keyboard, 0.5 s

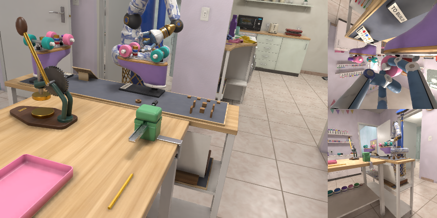R -115 249 1406, -79 47 -40, 22 -39 -90, 34, tips 0 29 102, 20 12 147, -20 12 147. Base. Camera 1246, 4 39 92, 100 -10 0

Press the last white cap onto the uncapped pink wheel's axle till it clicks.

> d51 r39 w18 i3 e6 l3
